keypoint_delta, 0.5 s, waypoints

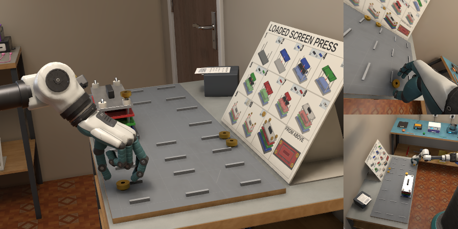R -130 420 904, 0 100 0, 99 0 -11, 42, tips 15 19 125, 24 75 126, 6 75 125, -10 40 66, -22 39 60. Base. Camera 1327, -2 32 95, 100 7 0

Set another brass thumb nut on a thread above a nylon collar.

R500520499504500501495500502t500500500i500500500m500500500r500500500l501500500 B500500500
